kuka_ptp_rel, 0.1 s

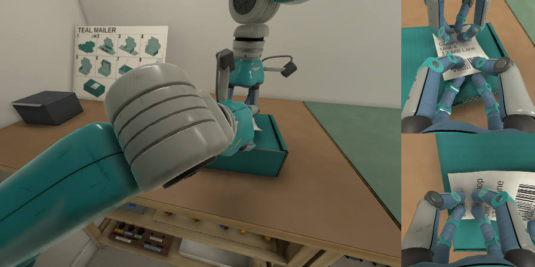R joints 94 12 -96 56 104 -71 -78, 519 5 84, 1 0 -100, -73 68 -1, 16, tips 0 -14 123, 15 0 123, 0 15 123, -14 0 123. L joints 18 8 -51 119 158 74 6, 430 3 99, 84 -29 -46, 17 -66 73, 18, tips 0 15 123, 16 0 123, 0 -16 123, -16 0 123. Torso joints 496. Base. Head 13 34. Camera 161 19 258, 81 18 -56, 22 -98 0

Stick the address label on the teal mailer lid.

R: GRIP(24.7)
L: PTP_REL {A1 -0.19, A2 -0.03, A3 -0.19, A4 0.36, A5 -0.21, A6 0.28, A7 -0.05}
L: GRIP(17.7)
